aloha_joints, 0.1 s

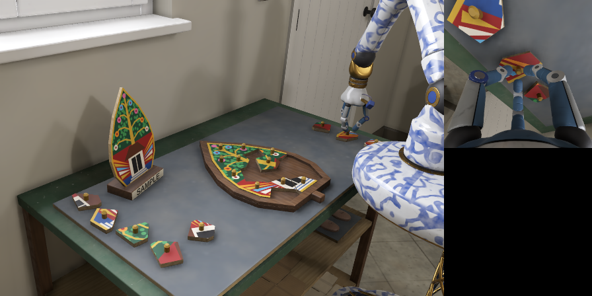R joints 37 39 -2 110 2 31 -67, 399 -273 55, -1 0 -100, 89 45 -1, 23, tips 0 -19 147, 17 10 146, -16 9 147. Torso joints 508. Base. Camera -149 1094 653, 56 -69 -45, -75 -65 6
[0.650, 0.684, -0.032, 1.923, 0.033, 0.542, -1.172, 0.16, 0.000, -0.019, 0.147, 0.017, 0.010, 0.146, -0.016, 0.009, 0.147, 0.508, 0.000, 0.000, 0.000]

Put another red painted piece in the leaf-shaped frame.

[0.652, 0.715, -0.029, 1.921, 0.033, 0.511, -1.173, 0.10, 0.000, -0.014, 0.147, 0.013, 0.008, 0.146, -0.011, 0.006, 0.147, 0.508, 0.000, 0.000, 0.000]
